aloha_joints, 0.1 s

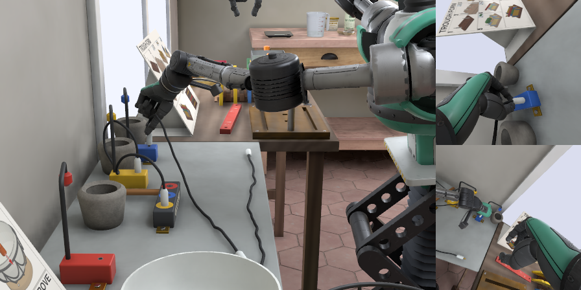R joints 141 74 -92 119 -86 94 -135, 413 -267 1218, 0 0 -100, 100 0 0, 15, tips 15 26 125, 15 69 126, 7 43 74, -10 40 66, -21 39 60. L joints 88 -6 -85 50 59 -47 -13, 651 -158 933, 43 19 -88, -39 92 0, 0, tips 15 -37 124, 16 -54 125, 7 -43 71, -10 -40 63, -21 -39 57. Torso joints 248. Base. Camera 321 1241 1343, 10 -95 -30, -99 -11 -1
[1.530, -0.104, -1.476, 0.871, 1.029, -0.828, -0.228, 0.00, 0.015, -0.037, 0.124, 0.016, -0.054, 0.125, 0.007, -0.043, 0.071, -0.010, -0.040, 0.063, -0.021, -0.039, 0.057, 2.463, 1.291, -1.597, 2.078, -1.493, 1.637, -2.358, 0.16, 0.015, 0.026, 0.125, 0.015, 0.069, 0.126, 0.007, 0.043, 0.074, -0.010, 0.040, 0.066, -0.021, 0.039, 0.060, 0.248, 0.000, 0.000, 0.000]

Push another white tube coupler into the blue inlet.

[1.518, -0.111, -1.480, 0.854, 1.029, -0.819, -0.236, 0.00, 0.017, -0.055, 0.117, 0.020, -0.035, 0.117, 0.007, -0.043, 0.068, -0.010, -0.040, 0.061, -0.020, -0.040, 0.055, 2.461, 1.289, -1.599, 2.073, -1.495, 1.635, -2.361, 0.16, 0.015, 0.026, 0.125, 0.015, 0.068, 0.126, 0.007, 0.043, 0.074, -0.010, 0.041, 0.065, -0.022, 0.039, 0.060, 0.248, 0.000, 0.000, 0.000]
